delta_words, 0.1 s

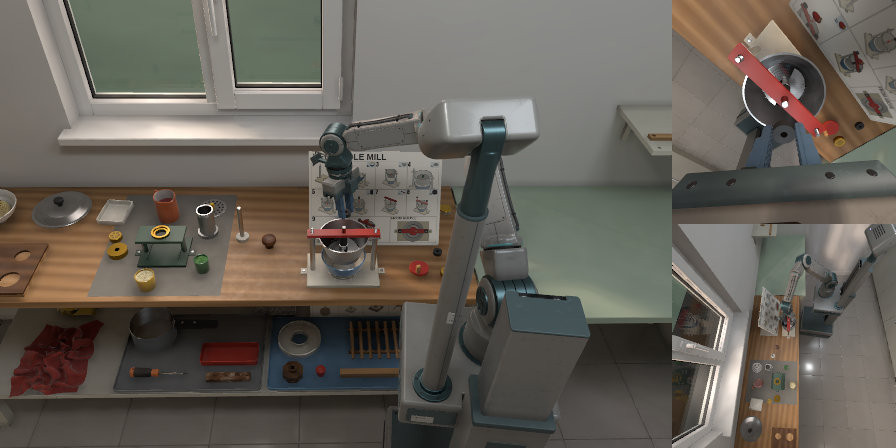R 42 1021 1200, 14 98 -11, 61 0 80, 26. Base. Camera 1272, 1 67 75, 100 -1 0

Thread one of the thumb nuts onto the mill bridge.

R left 56 down 7 near 3 ccw 12 close 26 B500500500
